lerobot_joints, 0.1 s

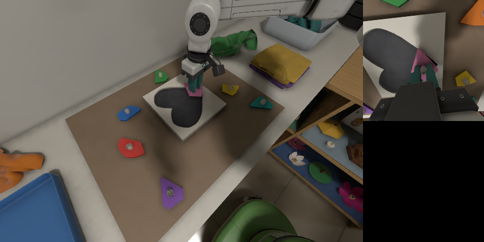R joints 69 92 -99 105 -90 81 -150, 743 -120 59, 0 0 -100, 11 -99 0, 16. Torso joints 309. Base. Head -40 60. Camera 493 152 434, 38 -32 -87, -64 -77 0
{"j1.pos": 69.1, "j2.pos": 92.1, "j3.pos": -99.3, "j4.pos": 105.4, "j5.pos": -90.5, "j6.pos": 80.6, "j7.pos": -149.9, "grip.pos": 17, "t1.pos": 309.5, "forward.pos": 0.0, "left.pos": 0.0, "turn_left.pos": 0.0, "pan.pos": -39.9, "tilt.pos": 59.9}

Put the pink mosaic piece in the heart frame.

{"j1.pos": 69.0, "j2.pos": 91.9, "j3.pos": -99.6, "j4.pos": 105.5, "j5.pos": -90.8, "j6.pos": 80.3, "j7.pos": -157.0, "grip.pos": 0, "t1.pos": 309.5, "forward.pos": 0.1, "left.pos": 0.0, "turn_left.pos": 0.0, "pan.pos": -39.9, "tilt.pos": 59.9}
